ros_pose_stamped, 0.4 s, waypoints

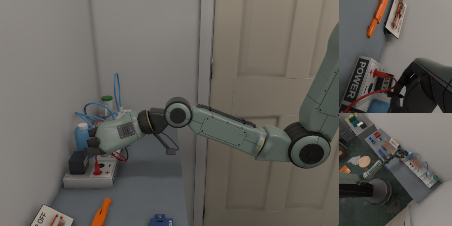R 660 312 92, 88 -8 -46, 13 99 8, 0, tips 22 41 129, 25 66 130, 8 54 75, -14 52 66. Base. Camera 106 768 467, 51 -77 -37, -84 -55 0
pose: {position: {x: 0.6597, y: 0.3116, z: 0.0916}, orientation: {x: 0.075, y: 0.852, z: -0.001, w: 0.518}}
gripper: {position: 0.0002}
thumb: {thumb_x: 0.0218, thumb_y: 0.0409, thumb_z: 0.1287}
index: {index_x: 0.0247, index_y: 0.0660, index_z: 0.1304}
middle: {middle_x: 0.0083, middle_y: 0.0544, middle_z: 0.0747}
ring: {ring_x: -0.0136, ring_y: 0.0520, ring_z: 0.0664}
base: {forward: 0.0000, left: 0.0000, turn_left: 0.000}

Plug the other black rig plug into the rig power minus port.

pose: {position: {x: 0.6597, y: 0.3115, z: 0.0710}, orientation: {x: 0.075, y: 0.853, z: 0.000, w: 0.517}}
gripper: {position: 0.0000}
thumb: {thumb_x: 0.0238, thumb_y: 0.0500, thumb_z: 0.1247}
index: {index_x: 0.0267, index_y: 0.0580, index_z: 0.1264}
middle: {middle_x: 0.0082, middle_y: 0.0536, middle_z: 0.0754}
ring: {ring_x: -0.0136, ring_y: 0.0520, ring_z: 0.0674}
